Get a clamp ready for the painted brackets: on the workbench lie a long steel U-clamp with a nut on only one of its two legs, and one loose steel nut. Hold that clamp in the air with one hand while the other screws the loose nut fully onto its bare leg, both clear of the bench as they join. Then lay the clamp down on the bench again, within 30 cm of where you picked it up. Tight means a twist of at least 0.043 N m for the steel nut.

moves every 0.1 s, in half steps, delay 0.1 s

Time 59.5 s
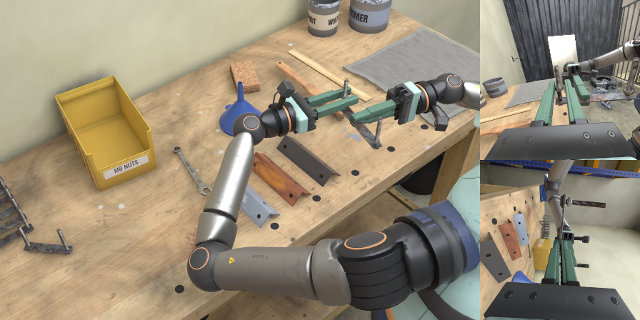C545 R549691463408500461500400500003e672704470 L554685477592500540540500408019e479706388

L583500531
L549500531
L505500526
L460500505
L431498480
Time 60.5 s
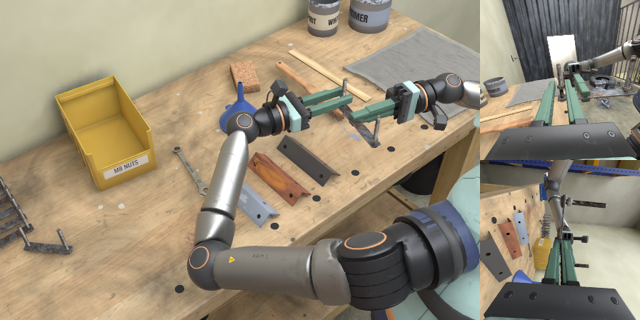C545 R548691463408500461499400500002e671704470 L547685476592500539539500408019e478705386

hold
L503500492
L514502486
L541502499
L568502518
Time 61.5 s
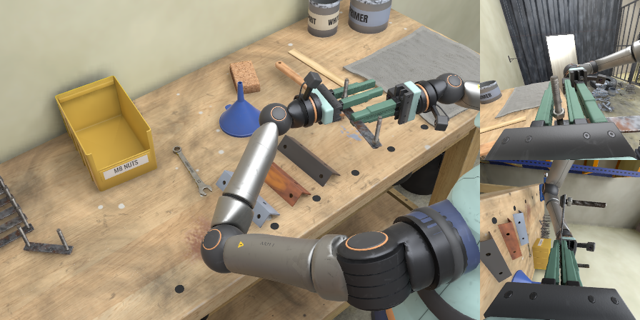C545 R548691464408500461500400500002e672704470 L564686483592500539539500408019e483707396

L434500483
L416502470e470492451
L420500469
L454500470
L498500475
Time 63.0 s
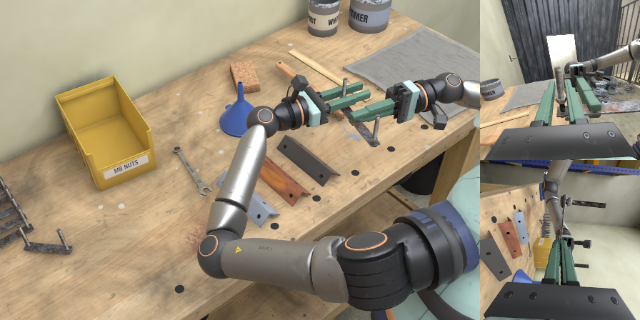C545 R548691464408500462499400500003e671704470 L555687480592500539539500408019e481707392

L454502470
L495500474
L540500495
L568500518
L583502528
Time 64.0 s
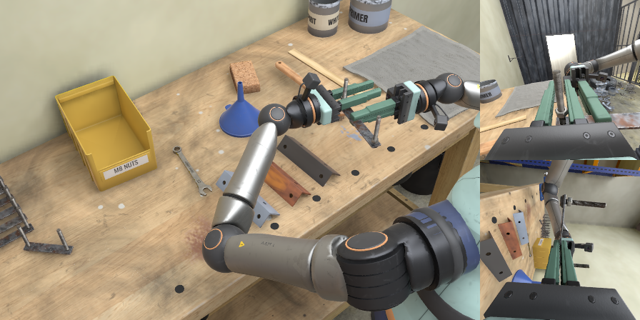C545 R548691464408500462500400500003e672704470 L561687482592500539539500408019e483707395

L417502472
L420502469e473488451
L454502470e479490461
L496500476
L540500495
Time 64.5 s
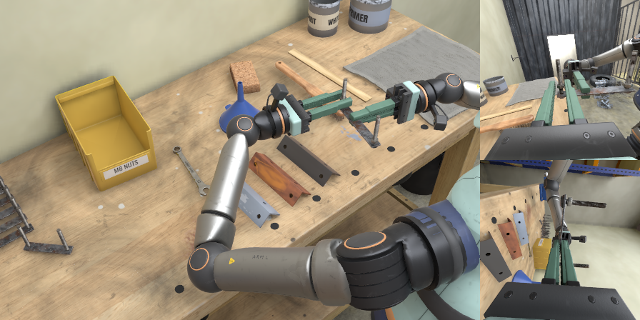C545 R548691463408500461500400500002e672704470 L548688475592500540540500408019e477706384

L566500517
L582502527
L580502531
L546500530
L504500524
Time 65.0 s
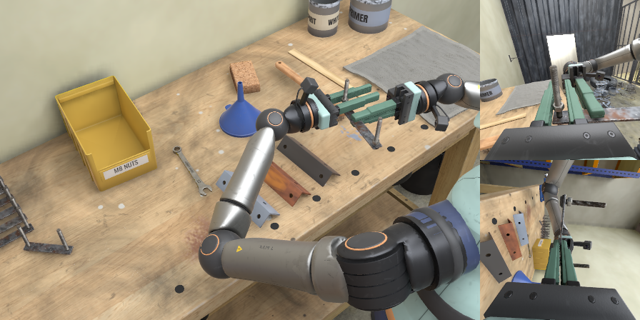C545 R549691463408500461500400500003e672704470 L564688481592500539539500408019e482708393

L460500505
L435498482
L419500468
L421500465
L451500478
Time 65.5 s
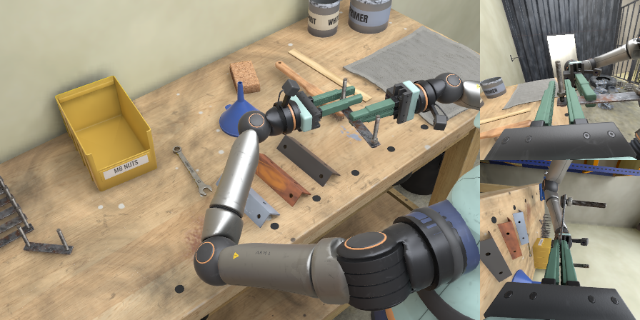C545 R548691464408500461499400500003e671704470 L549688477592500539539500408019e479707386

L480500494
L496500499
hold
hold
L506500492
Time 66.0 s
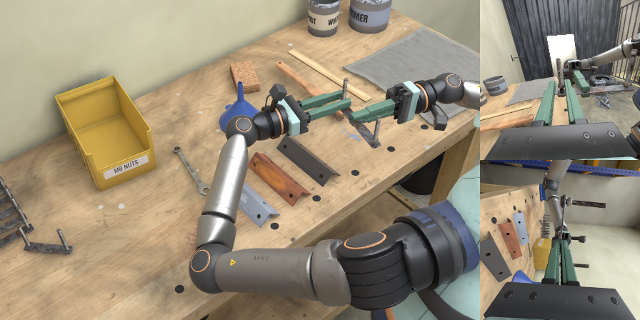C545 R548691463408500461500400500002e671704470 L547688476592500539539500408019e478707385

L514500486e493494490
L541500499
L566500519
L584502530
L580500531
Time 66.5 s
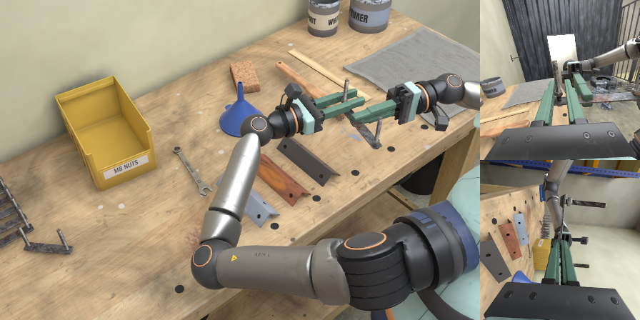C545 R549691463408500461500400500003e672704470 L558688479592500540540500408019e480707390

L546500528
L504500524
L462500506
L435500482
L417500472
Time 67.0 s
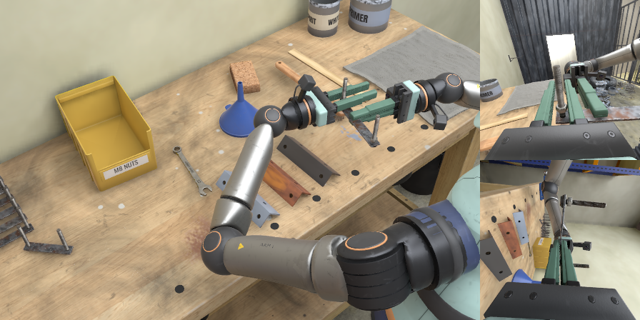C545 R548691464408500462500400500002e671704470 L559688482592500539539500408019e483708395

L420500469
L454500470
L496500476
L540500495e501496507
L566502517
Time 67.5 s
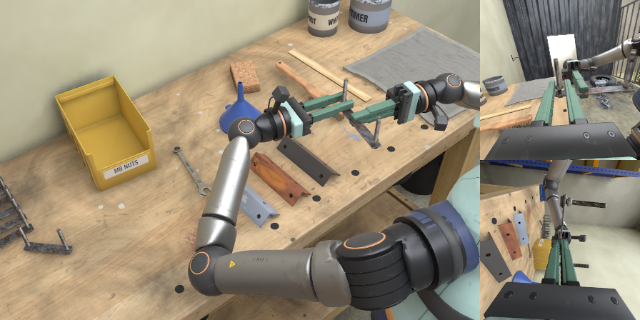C545 R549691463408500461500400500002e672704470 L550688475592500540540500408019e478707385

L583502528
L580500531
L548500529
L504500524
L460500505
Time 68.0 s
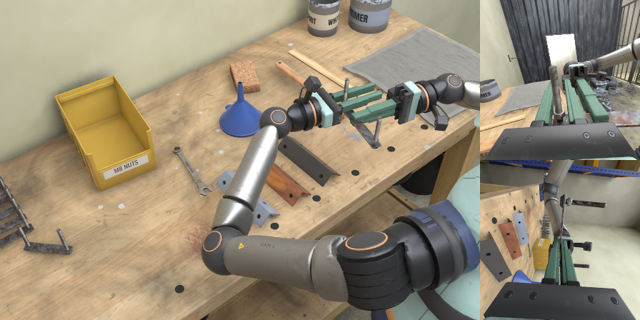C545 R549691463408500461500400500003e672704470 L564688482592500539539500408018e483708395

L434500483
L417500472
L421500468
L455500471
L496502476
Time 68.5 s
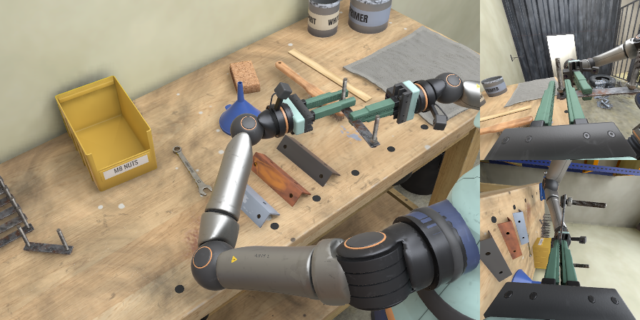C545 R548691463408500461499400500002e671704470 L548688476592500540540500408018e478707385

L538500494
L565500518e514500534
L583500528e522498551
L580502531
L548500529
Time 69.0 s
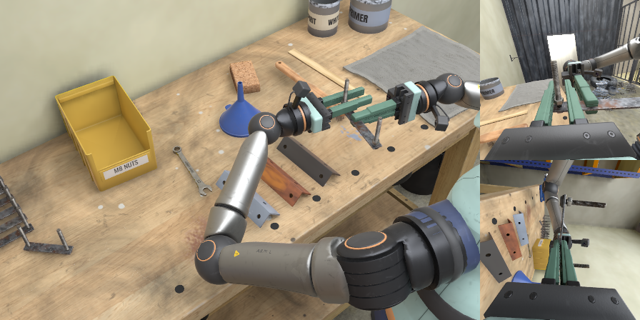C545 R549691463408500461500400500003e672704470 L560688479592500540540500408019e480708390

L504500524
L460500505
L434500483
L417500472
L420500469
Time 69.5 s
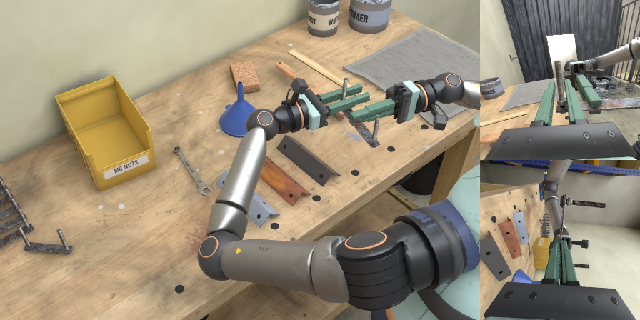C545 R548691464408500462500400500003e671704470 L556688480592500539539500408019e482708392

L452500471
L498502475
L538502494
L566500517
L583500528e522500551
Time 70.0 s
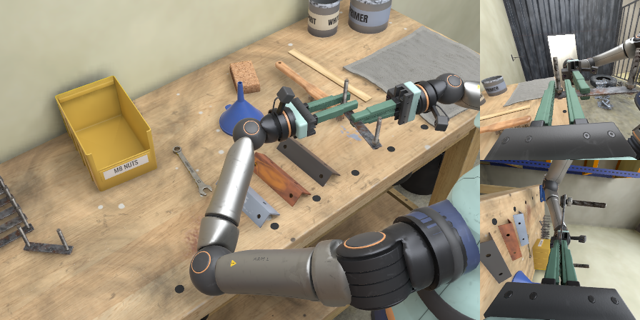C545 R549691463408500461500400500003e672704470 L554689477592500540540500408019e480708387

L580500531
L545500529
L504500524
L462500504
L434498483
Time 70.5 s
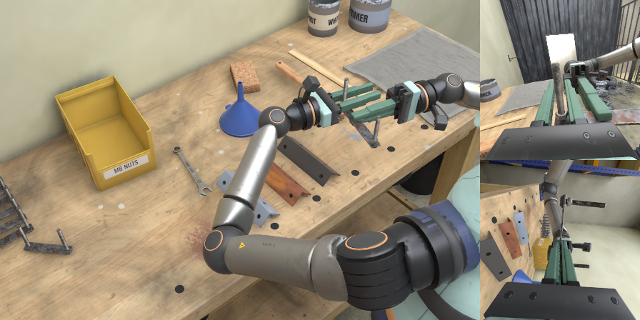C545 R548691464408500462500400500003e671704470 L561689482592500539539500408019e483708394

L420500469
L420500466
L448500478
L479500493
hold
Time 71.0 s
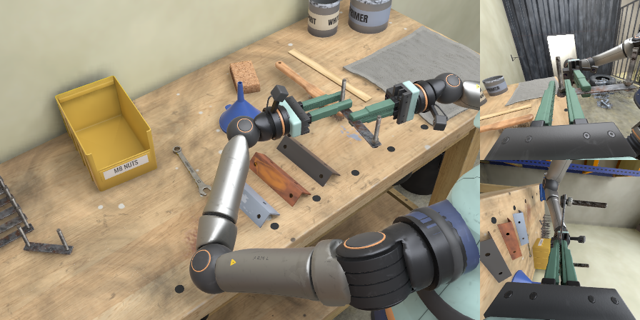C545 R548691463408500461500400500003e671704470 L547689476592500539539500408019e478708385

hold
L503500492
L513500485
L530500493
L544500508
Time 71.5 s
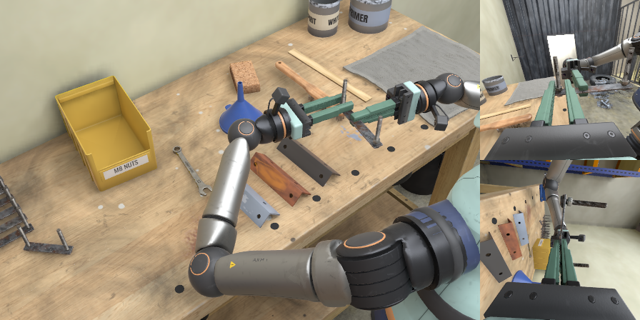C545 R549691463408500461500400500003e672704470 L549689475592500540540500408019e478708384

L555500516
L555500519e514496537
L531500523
L502498523
L473500509
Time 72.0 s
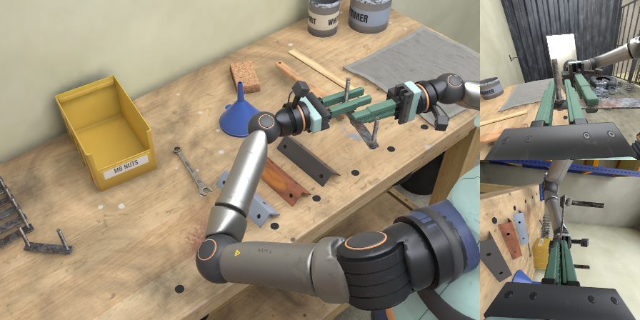C545 R548691463408500461500400500003e672704470 L558689480592500539539500408019e481708391

L455498491
L442500483
L445500481
L468502478
L498500477
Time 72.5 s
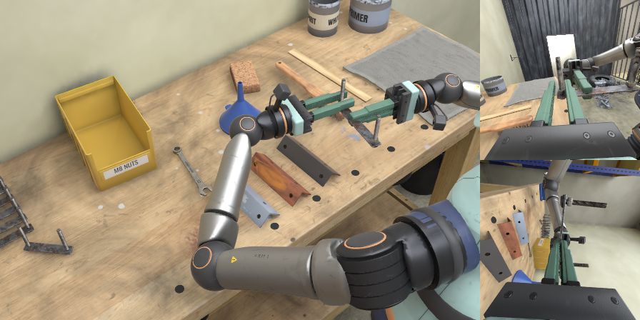C545 R548691464408500461500400500003e671704470 L548689477592500539539500408019e479707386

L527500491
L542500509
L555500516
L555500519
L532500522
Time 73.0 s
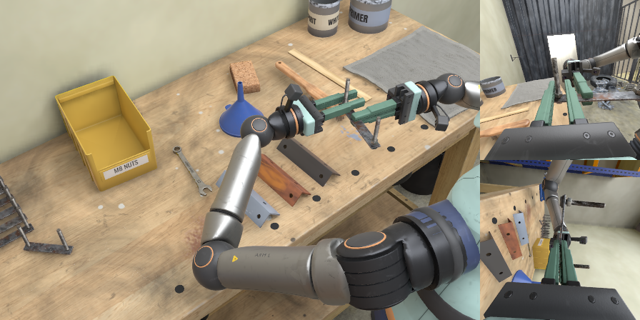C545 R549691463408500461500400500003e672704470 L556689478592500540540500408019e479708387

L502500520
L473500507
L456498489
L445498481
L445500478
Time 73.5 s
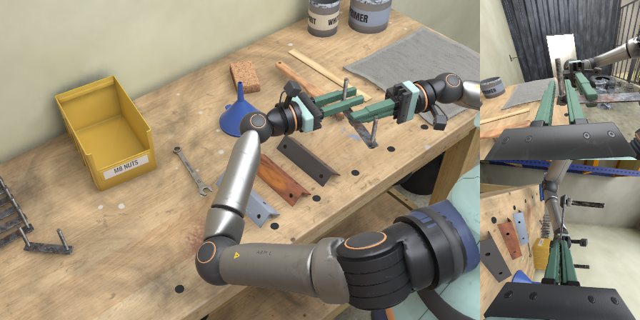C545 R548691463408500461500400500003e671704470 L551689478592500539539500408019e480708388

L463500485
hold
hold
hold
L500500497
L500500494500500500481
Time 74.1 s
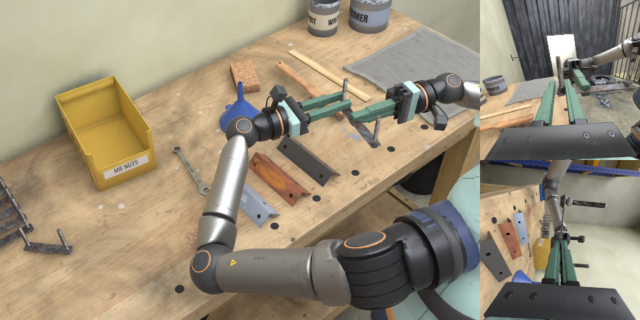C545 R548691463408500461500400500002e671704470 L547689476592500539539500408019e478708385

hold
hold
hold
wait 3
L499500499500504500500
L499500499500506500500e500494508
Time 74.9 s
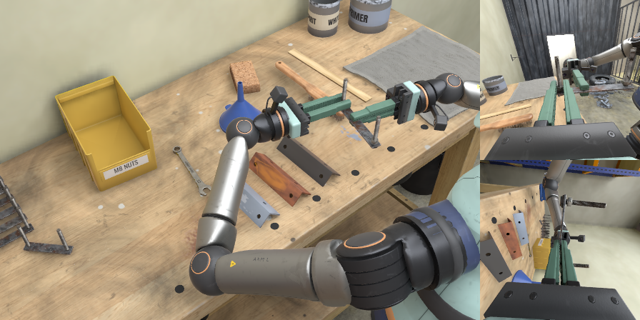C545 R548691463408500461500400500002e671704470 L547689475592500538538500408013e478708385

L500500500500508500500e500492511
L500500497500510500500
hold
hold
hold
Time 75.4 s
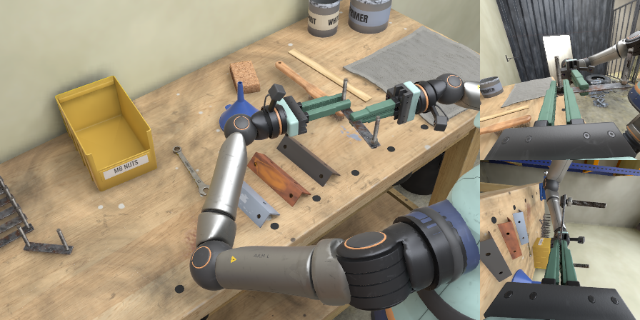C545 R548691463408500462500400500002e672704470 L547689475594499535535500406013e479707386

hold
hold
L499500499501502501521
hold
L499500499500504500500
L501500499
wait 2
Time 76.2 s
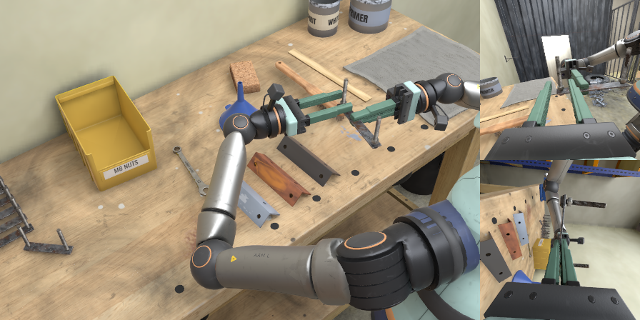C545 R548691463408500461500400500002e672704470 L547689475594500533533500406034e479707387

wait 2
R506500503499500499500 L497498500
R515500507499500496500 L492496497
R521500510496500490500 L483494494
R521504513493500482500 L475492491
R521508516491498473500 L466488488
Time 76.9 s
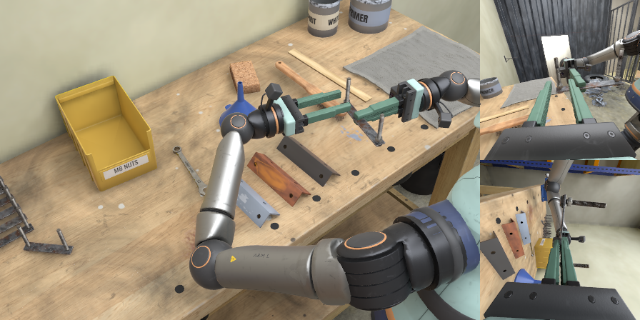C545 R551692465408503461496400502002e674702470 L545688474594500533533500406034e478706386

R521510519491500467500 L463482485
R521512522489502463500 L463476485
R521514524489502463500 L465474487e496496493
R518514527488504464500 L468472490e499500496
R515516527488506464500 L475476491
